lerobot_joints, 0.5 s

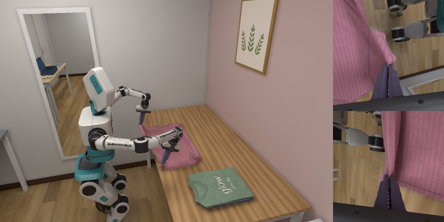R joints 95 34 -103 67 111 -104 -57, 473 -253 59, -42 0 -91, 91 -1 -42, 3. L joints 110 48 -101 105 116 -100 -34, 379 226 141, -26 0 -97, -97 0 26, 3. Torso joints 284. Base. Camera 234 -1458 1050, 20 88 -43, 97 -24 -3
{"right_j1.pos": 95.3, "right_j2.pos": 33.6, "right_j3.pos": -102.6, "right_j4.pos": 66.7, "right_j5.pos": 111.4, "right_j6.pos": -103.8, "right_j7.pos": -56.6, "right_grip.pos": 2, "left_j1.pos": 110.3, "left_j2.pos": 48.4, "left_j3.pos": -100.8, "left_j4.pos": 104.6, "left_j5.pos": 116.3, "left_j6.pos": -99.7, "left_j7.pos": -34.1, "left_grip.pos": 3, "t1.pos": 283.5, "forward.pos": 0.0, "left.pos": 0.0, "turn_left.pos": 0.0}

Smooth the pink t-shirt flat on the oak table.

{"right_j1.pos": 95.2, "right_j2.pos": 33.4, "right_j3.pos": -102.5, "right_j4.pos": 66.4, "right_j5.pos": 111.4, "right_j6.pos": -103.9, "right_j7.pos": -56.7, "right_grip.pos": 2, "left_j1.pos": 110.2, "left_j2.pos": 48.4, "left_j3.pos": -100.8, "left_j4.pos": 104.2, "left_j5.pos": 116.2, "left_j6.pos": -99.9, "left_j7.pos": -34.3, "left_grip.pos": 2, "t1.pos": 283.5, "forward.pos": 0.0, "left.pos": 0.0, "turn_left.pos": 0.0}
